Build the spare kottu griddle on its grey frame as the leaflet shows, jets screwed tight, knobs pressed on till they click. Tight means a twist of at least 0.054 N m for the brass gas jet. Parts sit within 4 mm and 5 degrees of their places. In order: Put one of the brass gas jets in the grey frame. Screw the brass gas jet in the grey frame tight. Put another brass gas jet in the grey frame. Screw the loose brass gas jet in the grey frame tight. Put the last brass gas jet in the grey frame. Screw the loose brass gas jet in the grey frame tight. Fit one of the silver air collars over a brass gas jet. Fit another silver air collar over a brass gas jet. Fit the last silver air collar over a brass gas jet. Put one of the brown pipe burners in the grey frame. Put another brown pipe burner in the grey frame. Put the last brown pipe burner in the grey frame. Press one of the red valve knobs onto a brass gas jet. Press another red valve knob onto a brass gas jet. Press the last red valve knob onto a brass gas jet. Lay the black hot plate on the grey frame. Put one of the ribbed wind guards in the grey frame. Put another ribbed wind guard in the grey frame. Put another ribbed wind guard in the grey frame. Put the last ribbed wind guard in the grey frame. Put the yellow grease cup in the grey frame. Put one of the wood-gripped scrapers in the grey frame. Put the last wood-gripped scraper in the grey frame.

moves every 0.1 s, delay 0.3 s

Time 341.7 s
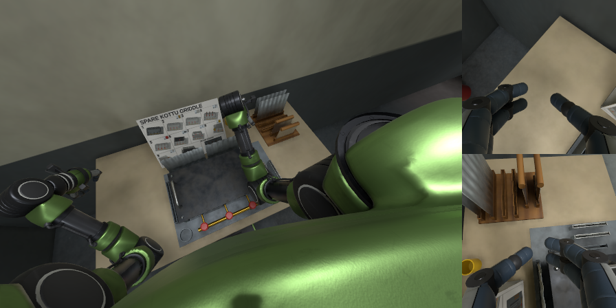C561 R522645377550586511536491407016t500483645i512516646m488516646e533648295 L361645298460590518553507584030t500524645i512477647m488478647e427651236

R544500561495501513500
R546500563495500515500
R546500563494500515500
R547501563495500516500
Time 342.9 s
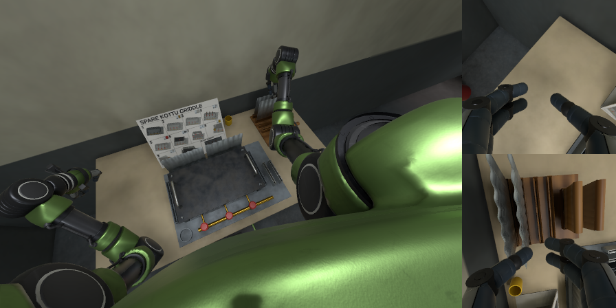C561 R561648434510599492538489408016t500483645i512516646m488516646e555616342 L361645297459590518553508584030t500524645i512477647m488478647e427651236

hold
hold
hold
hold
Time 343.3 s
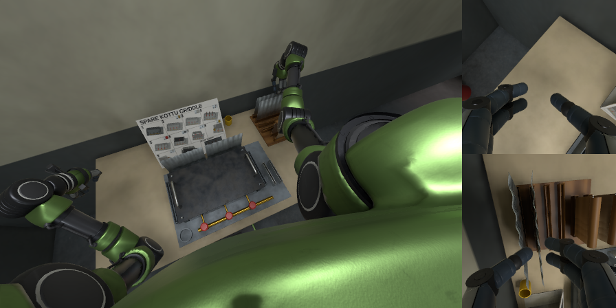C561 R566651441504599490539489408016t500483645i512516646m488516646e558609346 L361645297459590517553508584030t500524645i512477647m488478647e427651236

hold
R501511498
R503522497501500501500t500503500i500496500m500496500
R503532496t500504500m500495500
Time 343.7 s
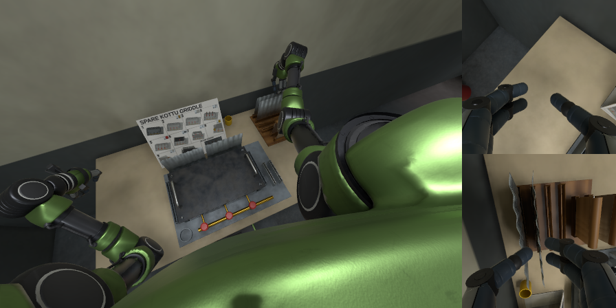C561 R566651441504599491539490408016t500483645i512516646m488516646e558610346 L361645297459590517553508584030t500524645i512477647m488478647e427651236

R503530496i500496500
R501521497t500504500i500495500m500495500
R500511497t500504500i500495500m500495500
Ri500495500m500495500
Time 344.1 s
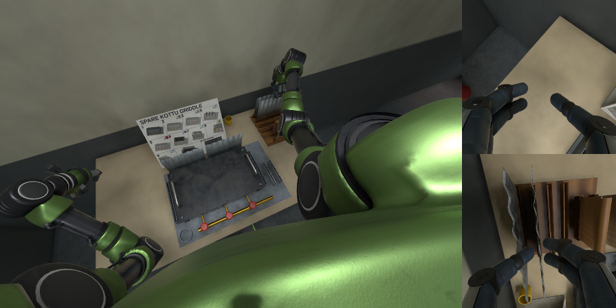C561 R567660441503600491539491408009t500486645i512513646m488512647e559612344 L361645297459590517553508584030t500524645i512477647m488478647e427651236

Rt500504500i500495500m500495500
Rt500499500i500498500m500499500
Rt500510495i500493496m500492496
Rt500520489i500485492m500484492
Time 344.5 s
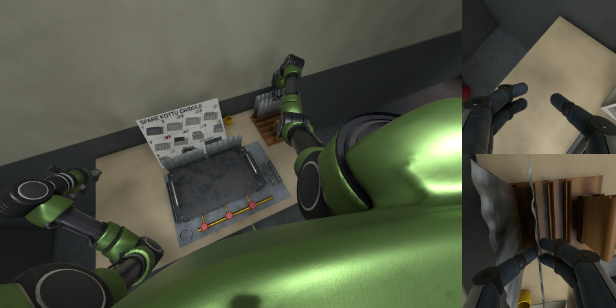C561 R567663440503600491539491408001t500489645i512508647m488508647e559613344 L361645297459590517553508584030t500524645i512477647m488478647e427651236

Rt500527483i500480488m500479488
Rt500525485
R500497499
R499496499m500479489
Ri500481490
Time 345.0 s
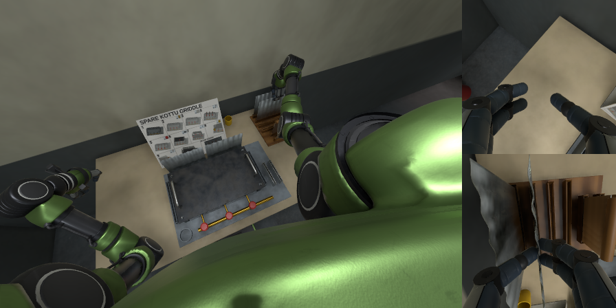C561 R567663440503600491539491408000t500492644i512506645m488506646e559613343 L361645297459590517553508584030t500524645i512477647m488478647e427651236

hold
hold
R500486499
R500475499
R499464499
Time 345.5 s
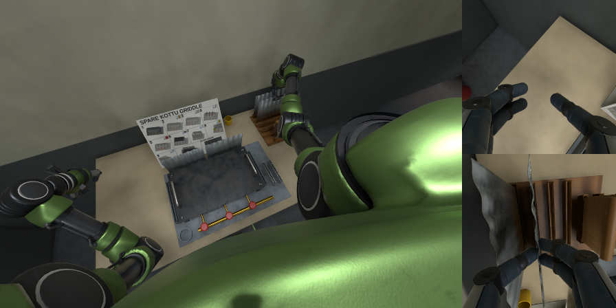C561 R567663440503600491539490408000t500492644i512506645m488506646e558613343 L361645297459590517553508584030t500524645i512477647m488478647e427651236

R498460498
R493450496
R487441493
R475437485
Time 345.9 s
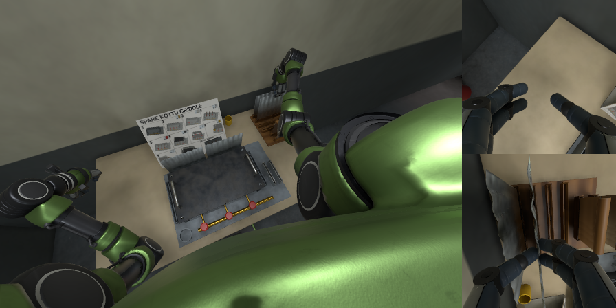C561 R567654440503600492539491408000t500492644i512506646m488506646e558612344 L361645297459590517553508584030t500524645i512477647m488478647e427651236

R463439477
R452449468
R445459461
R441469456
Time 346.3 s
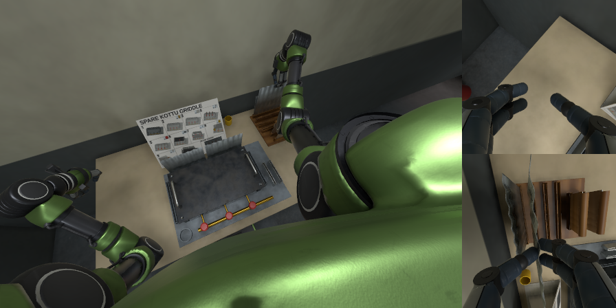C561 R560634437503600492539491408000t500492643i512506646m488506646e555610345 L361645297459590517553508584030t500524645i512477647m488478647e427651236

R440476453499499500500
R439482451499496500500
R440485449499493500500
R440488447499489500500
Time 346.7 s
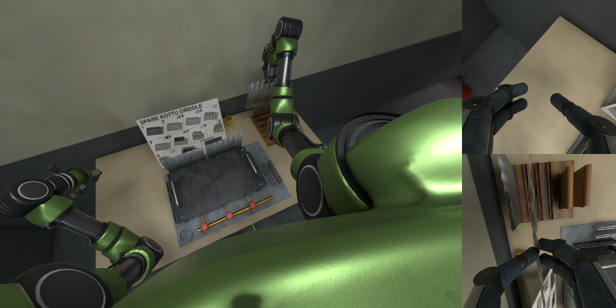C561 R541622423504600492539492408000t500492643i512506646m488506646e546616342 L361645297459590517553508584030t500524645i512477647m488478647e427651236

R441490445500486500500
R443492443503485502500
R444493442507484504500
R445494441509484506500
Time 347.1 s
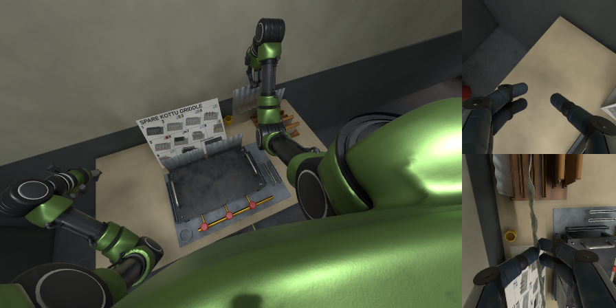C561 R521618406505600493549492413000t500492643i512506646m488506646e536623336 L361645297459590517553508584030t500524645i512477647m488478647e427651236

R446494440510483507500
R448494439509482507500
R449494439508480507500
R449495439507480506500t500523487m500478488
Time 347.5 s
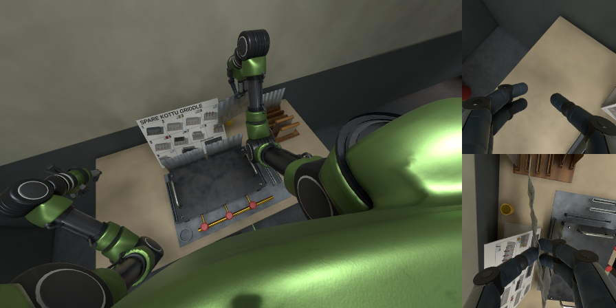C561 R502615387500600504564503423000t500492643i512506646m488506646e528631325 L361645297459590517553508584030t500524645i512477647m488478647e427651236

R450495438506479506500
R451495438504478506500
R452495437503478505500
R452495437502477505500
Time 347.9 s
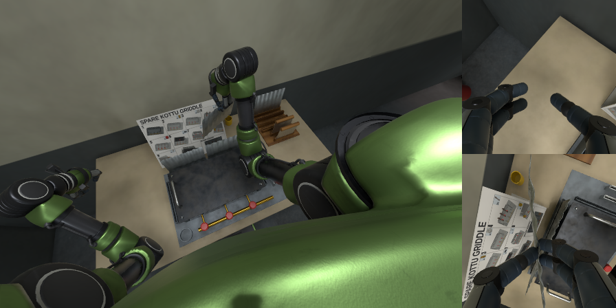C561 R484614367491599512579514441000t500492644i512506646m488506646e522637314 L361645297460590517553508584030t500524645i512477647m488478647e427651236

R453496436502477504500
R453497436501477503500
R453498436500477502500
R453500436499477501500
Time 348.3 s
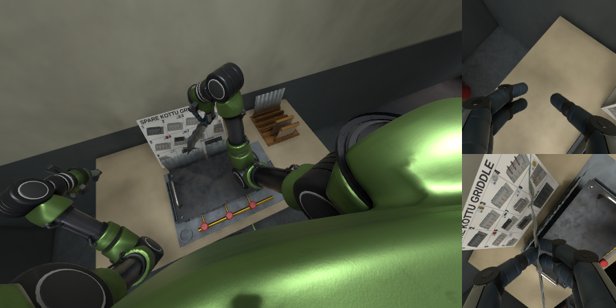C561 R468612346483598513591521464000t500492644i512506646m488506646e516640305 L361645297460590517553508584030t500524645i512477647m488478647e427651236

R454502436499477499500
R453506437499478496500
R453511438499478494500
R453520441498478490500
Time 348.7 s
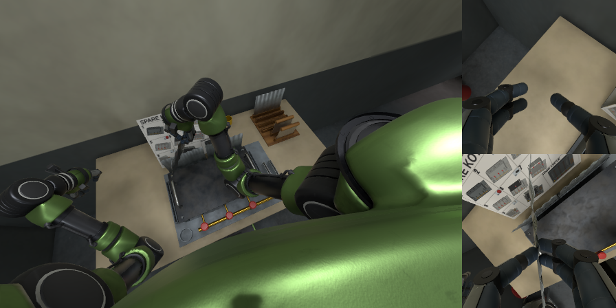C561 R452612325480598508597521489000t500492644i512506646m488506646e508640297 L361645297460590517553508584030t500524645i512477647m488478647e427651236

R455530444499478487500
R459543452499478483500
R465554460500479481500
R474565472500482486500
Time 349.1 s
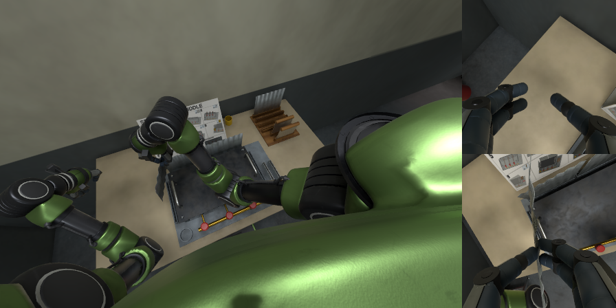C561 R436618304489599503599510514000t500492644i512506646m488506646e500638288 L361645298460590517553508584030t500524645i512477647m488478647e427651236

R483569481500485493500
R492564490
R497551495
R500532498
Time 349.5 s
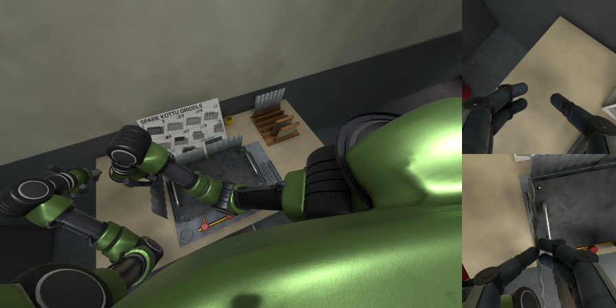C561 R426638293507600503593492535000t500492644i512506646m488506646e500640281 L362645298460590518553507584030t500524645i512477647m488478647e428651237

hold
hold
hold
hold
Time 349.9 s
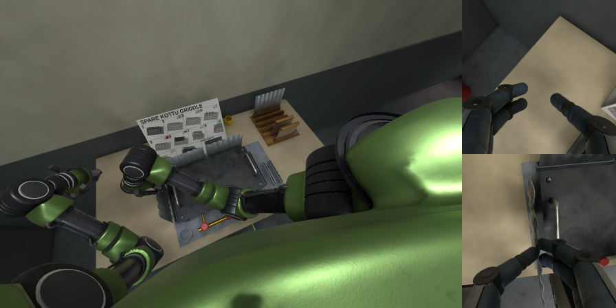C561 R425652292507600502592493539000t500492644i512506646m488506646e506644279 L361645298460590517553507584030t500524645i512477647m488478647e427651236

hold
hold
R502499500
R503500500
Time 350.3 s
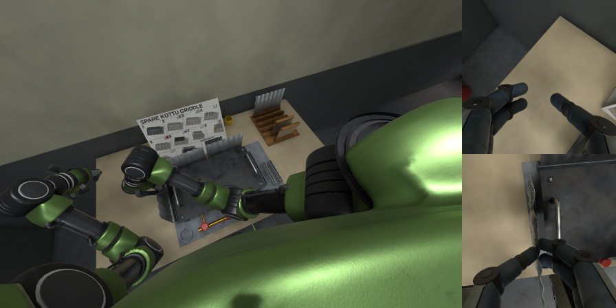C561 R425652292507600502592493539000t500492644i512506646m488506646e507644279 L361645298460590518553507584030t500524645i512477647m488478647e428651237

Ri500480489m500478487
hold
hold
hold
R500499501500499498500
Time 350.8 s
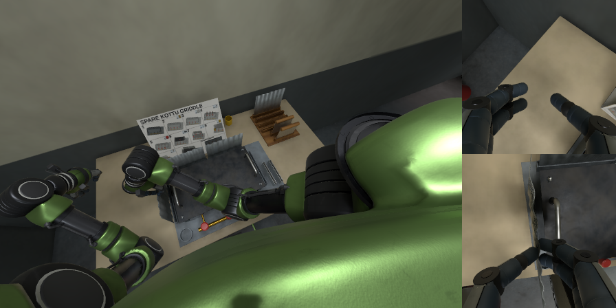C561 R425652292507600502592493539000t500492644i512506646m488506646e507644279 L361645298460590518553507584030t500524645i512477647m488478647e428651237

R499500502501499497500
R498501503501499496500
R498502503501499496500
R499503502501499497500
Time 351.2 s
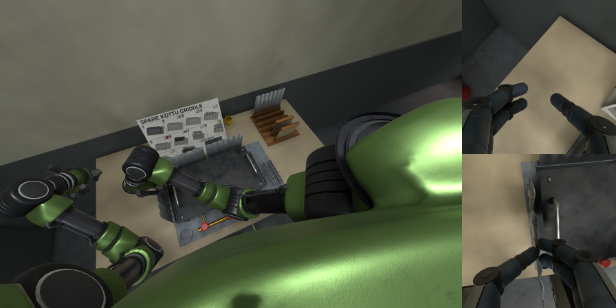C561 R425653292508600502592492539000t500492644i512506646m488506646e506643279 L361645298460590518553507584030t500524645i512477647m488478647e427651237

R501504501
R501505500
R502506500
R501506500
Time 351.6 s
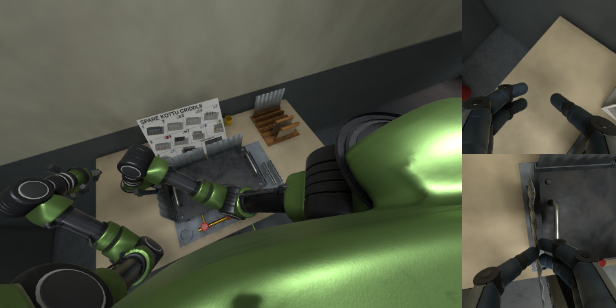C561 R424654294512599504591487540000t500492644i512506646m488506646e504642279 L361645298460590518553507584030t500524645i512477647m488478647e428651236

R501506499
R501506499
R502506499
R502506500
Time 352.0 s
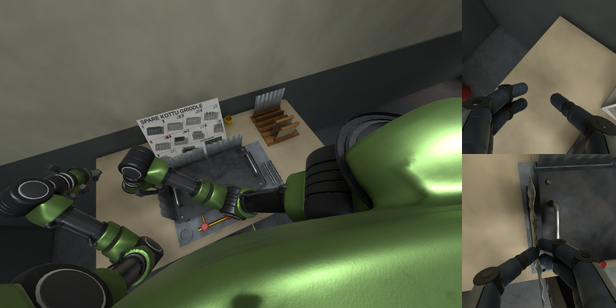C561 R424656294512599504591487540000t500492644i512506646m488506646e505643279 L361645298460590518553507584030t500524645i512477647m488478647e428651237

R502506500
R501506500
R501506499
R501506499t500522488
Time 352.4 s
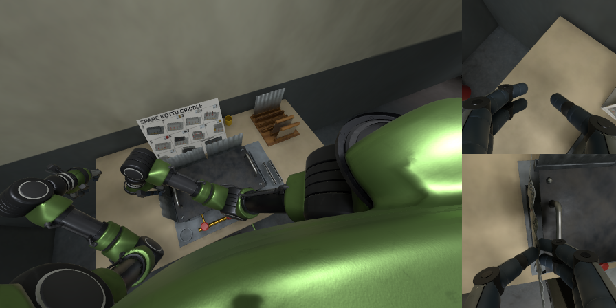C561 R424659294512599504591487540000t500492644i512506646m488506646e506644279 L361645298460590518553507584030t500524645i512477647m488478647e428651237

R501506499
R502506499
R502506500
R502506500
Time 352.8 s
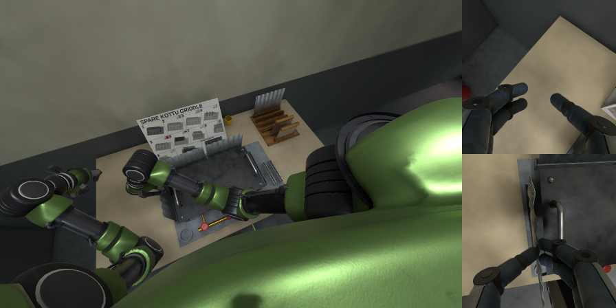C561 R424661294512599504591487540000t500492644i512506646m488506646e507644278 L361645298460590518553507584030t500524645i512477647m488478647e428651237

R501506500
hold
hold
R501499499
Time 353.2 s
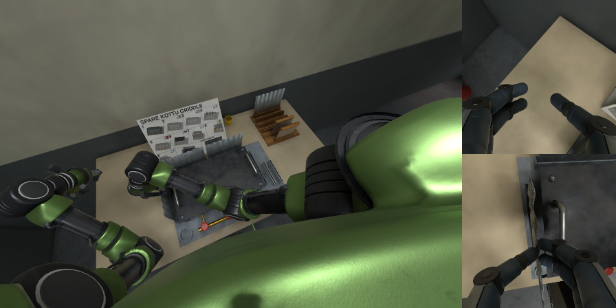C561 R424663294512599504591487540000t500492644i512506646m488506646e508645278 L361645298460590518553507584030t500524645i512477647m488478647e428651237

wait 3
R502499500
hold
Rt500517492i500484492m500482491
Rt500506498i500494498m500494498
